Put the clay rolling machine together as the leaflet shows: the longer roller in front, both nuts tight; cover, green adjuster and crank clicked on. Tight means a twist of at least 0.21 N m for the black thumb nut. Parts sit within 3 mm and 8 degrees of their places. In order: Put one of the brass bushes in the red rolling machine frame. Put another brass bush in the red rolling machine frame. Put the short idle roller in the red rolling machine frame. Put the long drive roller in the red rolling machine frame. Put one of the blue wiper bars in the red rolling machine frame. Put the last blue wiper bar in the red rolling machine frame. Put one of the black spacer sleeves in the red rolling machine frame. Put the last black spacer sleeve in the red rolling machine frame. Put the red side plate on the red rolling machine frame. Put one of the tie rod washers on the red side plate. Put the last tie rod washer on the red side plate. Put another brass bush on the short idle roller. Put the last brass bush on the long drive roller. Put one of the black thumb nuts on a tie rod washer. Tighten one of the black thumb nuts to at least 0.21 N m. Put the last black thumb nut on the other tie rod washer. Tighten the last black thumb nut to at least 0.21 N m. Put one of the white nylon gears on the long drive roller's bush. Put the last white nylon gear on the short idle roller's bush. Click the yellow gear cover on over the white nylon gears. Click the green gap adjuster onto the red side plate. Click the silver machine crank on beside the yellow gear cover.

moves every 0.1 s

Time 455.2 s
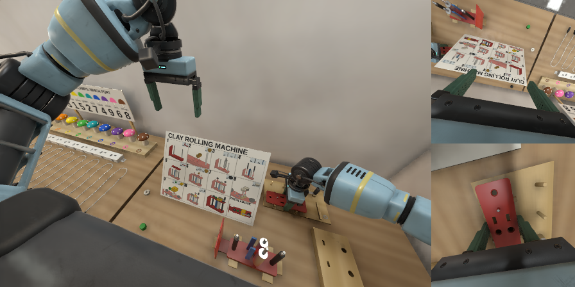C541 R575653326501600500529500596058e611572263 L473550339501600500405500532110e407530319

R499480496
R496471486
R492465473e519480487
R488463463e521478484
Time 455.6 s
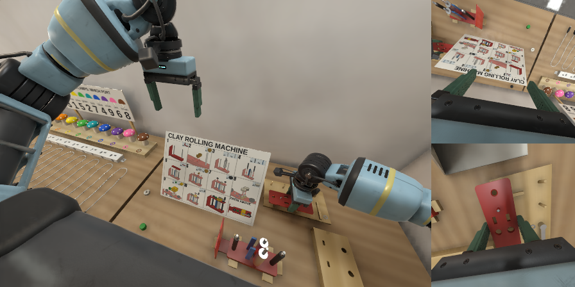C541 R572640318501600501529499596058e617566260 L473550339501600500405501532110e407530319

R483462458499501500500
R478463457
R474464458
R470466460
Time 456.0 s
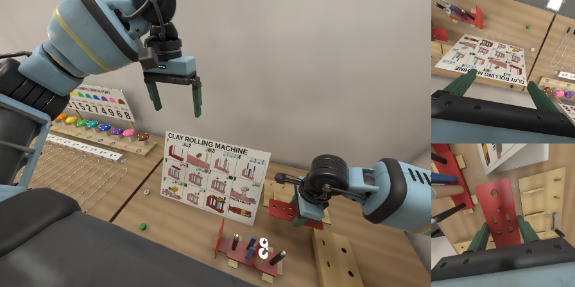C541 R562624299501600501530499595058e623559254 L473550339501600500405501532110e407530319

R465466462499501501500
R459469466
R455473470e480486524
R453479474499500500500
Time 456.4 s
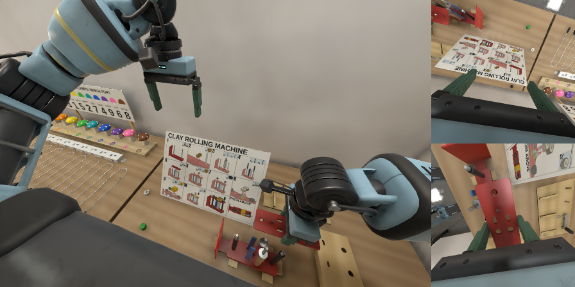C541 R544611285500600500531500595058e619553260 L473550339501600500405500532110e407530319

R454486479
R463498486
R475507492
R489511497
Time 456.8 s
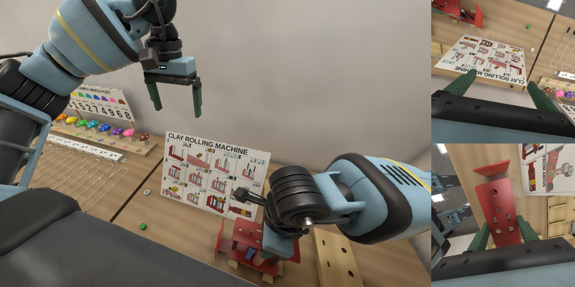C541 R530611280500600500531500595058e607553271 L473550339501600500405500532110e407530319

R497509499
R500505500
R500501500500501500500
hold
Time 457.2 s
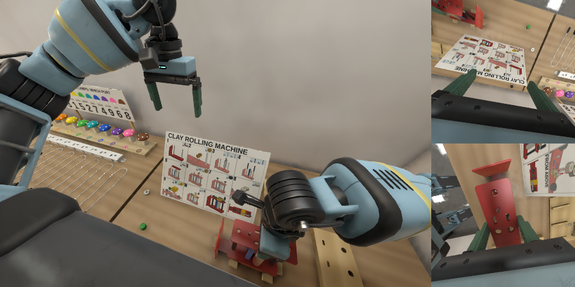C541 R530613280500600500532500595058e606555271 L473550339501600500405500532110e407530319

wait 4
R500501500
R500503500
R500505500500499500500
R500505500
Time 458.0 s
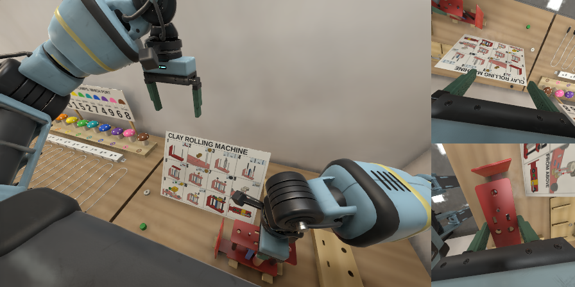C541 R530614280500600500531500595058e606556271 L473550339501600500405500532110e407530319

R500505500
R500506500
R500506500
R500505500
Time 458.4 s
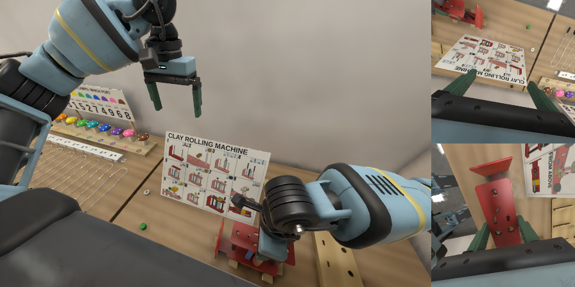C541 R530617280500600499531500595058e606557271 L473550339501600500405500532110e407530319

R500505500
R500505500
R500505500
R500505500
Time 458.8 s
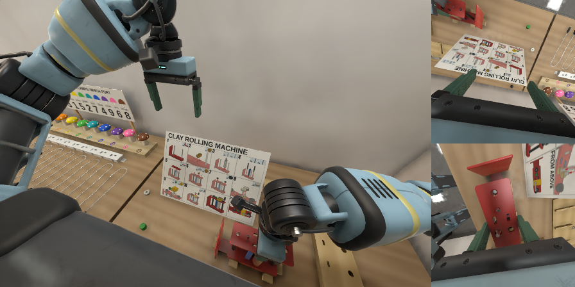C541 R530619280500600500531500595058e606559271 L473550339501600500405500532110e407530319

R500505500
R500505500
R500505500
R500505500
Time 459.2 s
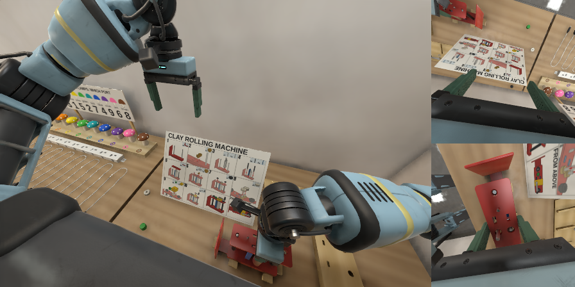C541 R530622280500600500531500595058e606560270 L473550339501600500405500532110e407530319

R500505500
R500505500
R500506500
R500506500
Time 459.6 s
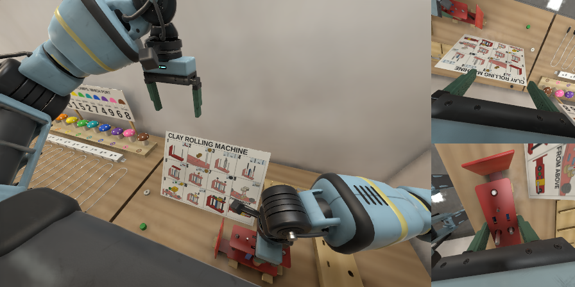C541 R530624280500600500531500595058e606562270 L473550339501600500405500532110e407530319

R500505500
R500505500
R500504500
R500503500
